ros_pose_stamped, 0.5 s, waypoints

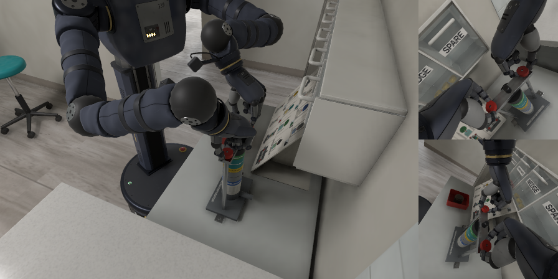R 601 -163 251, 0 0 -100, 1 100 0, 10, tips 15 29 124, 15 65 125, 7 44 69, -9 40 61, -21 39 55. L 556 -52 251, 0 1 -100, -99 -14 0, 10, tips 15 -29 124, 15 -64 126, 7 -44 69, -10 -40 61, -21 -40 55. Camera 865 -474 661, -53 51 -68, 69 72 0
right_pose: {position: {x: 0.6014, y: -0.1634, z: 0.2505}, orientation: {x: -0.006, y: -1.000, z: 0.000, w: 0.001}}
right_gripper: {position: 0.0097}
right_thumb: {thumb_x: 0.0150, thumb_y: 0.0294, thumb_z: 0.1243}
right_index: {index_x: 0.0150, index_y: 0.0646, index_z: 0.1253}
right_middle: {middle_x: 0.0066, middle_y: 0.0436, middle_z: 0.0689}
right_ring: {ring_x: -0.0095, ring_y: 0.0403, ring_z: 0.0606}
right_little: {little_x: -0.0210, little_y: 0.0391, little_z: 0.0545}
left_pose: {position: {x: 0.5557, y: -0.0517, z: 0.2515}, orientation: {x: -0.754, y: 0.657, z: 0.001, w: 0.003}}
left_gripper: {position: 0.0101}
left_thumb: {thumb_x: 0.0150, thumb_y: -0.0285, thumb_z: 0.1241}
left_index: {index_x: 0.0150, index_y: -0.0636, index_z: 0.1256}
left_middle: {middle_x: 0.0066, middle_y: -0.0436, middle_z: 0.0693}
left_ring: {ring_x: -0.0098, ring_y: -0.0403, ring_z: 0.0614}
left_little: {little_x: -0.0210, little_y: -0.0402, little_z: 0.0551}

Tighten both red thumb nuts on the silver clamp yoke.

right_pose: {position: {x: 0.6013, y: -0.1634, z: 0.2505}, orientation: {x: -0.490, y: -0.872, z: 0.005, w: 0.001}}
right_gripper: {position: 0.0000}
right_thumb: {thumb_x: 0.0170, thumb_y: 0.0493, thumb_z: 0.1176}
right_index: {index_x: 0.0183, index_y: 0.0445, index_z: 0.1186}
right_middle: {middle_x: 0.0067, middle_y: 0.0437, middle_z: 0.0641}
right_ring: {ring_x: -0.0104, ring_y: 0.0413, ring_z: 0.0570}
right_little: {little_x: -0.0211, little_y: 0.0404, little_z: 0.0514}
left_pose: {position: {x: 0.5545, y: -0.0511, z: 0.2515}, orientation: {x: -0.341, y: 0.940, z: 0.002, w: -0.001}}
left_gripper: {position: 0.0000}
left_thumb: {thumb_x: 0.0172, thumb_y: -0.0475, thumb_z: 0.1184}
left_index: {index_x: 0.0181, index_y: -0.0429, index_z: 0.1185}
left_middle: {middle_x: 0.0067, middle_y: -0.0437, middle_z: 0.0641}
left_ring: {ring_x: -0.0098, ring_y: -0.0412, ring_z: 0.0578}
left_little: {little_x: -0.0214, little_y: -0.0414, little_z: 0.0514}
